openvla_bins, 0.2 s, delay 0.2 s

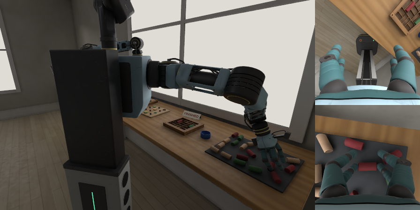R 502 247 695, 38 92 -7, -67 22 -71, 45, tips 19 -31 131, 19 30 131, -19 31 131, -19 -31 131. L -117 -138 1000, 0 96 29, 98 6 -20, 112, tips 19 66 131, 19 -66 131, -19 -66 131, -19 66 131. Base. Camera 1283, 0 -96 -29

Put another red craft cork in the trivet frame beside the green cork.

122 108 131 128 128 128 102 128 128 128 128 128 128 128 128 128 128 129 128 128 128 128 128 128 128 255 128 128 128 128 128 128 128 128 128 128 128 128 128 128 128
